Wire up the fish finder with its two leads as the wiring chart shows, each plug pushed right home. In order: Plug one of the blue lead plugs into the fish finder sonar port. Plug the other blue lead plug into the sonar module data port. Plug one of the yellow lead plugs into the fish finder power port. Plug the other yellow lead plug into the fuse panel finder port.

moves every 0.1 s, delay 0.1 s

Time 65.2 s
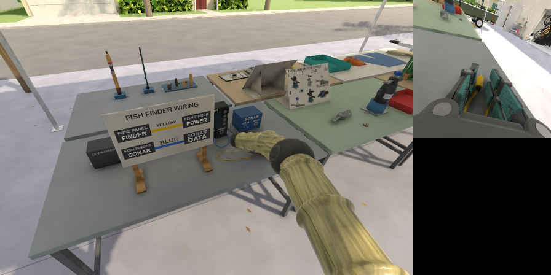C540 R594686442593536499499500400026e558600343 E521539

hold
hold
hold
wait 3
R500488500500499501500
R499477500500497502500
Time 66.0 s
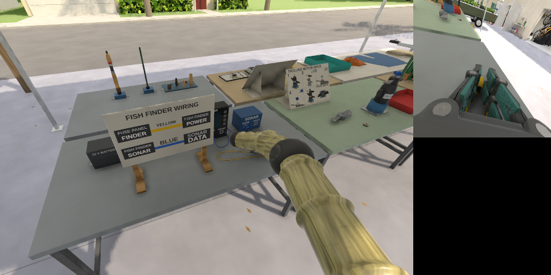C540 R594685442593536499499500400014e558600343 E521539

R497475500500492505500
R494483499499487508500
R493490500498484509500
R492496500498484510500
R492498499498484510500
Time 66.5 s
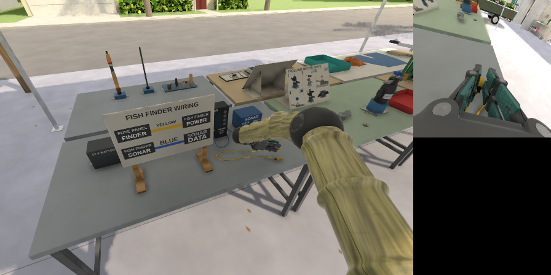C540 R591676442586547520523499403014e568571342 E521539

R493498499498483510500
R492498499498483510500
R491498499498483510500
R492498500499483510500
R492499500499483510500
